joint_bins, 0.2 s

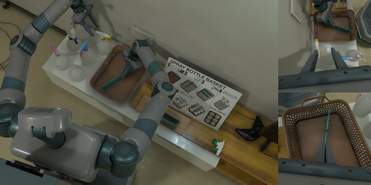R joints 62 12 -81 55 -85 83 -106, 603 -23 32, -40 30 -87, 59 81 0, 3. L joints 66 27 -49 71 -101 99 -60, 719 171 259, -6 -37 -93, -99 11 2, 51. Torso joints 396. Base. Camera -51 -335 1687, 33 10 -94, 32 -95 1

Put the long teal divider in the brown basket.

128 128 128 128 128 128 128 0 131 119 121 110 120 122 120 101 128 128 128 128
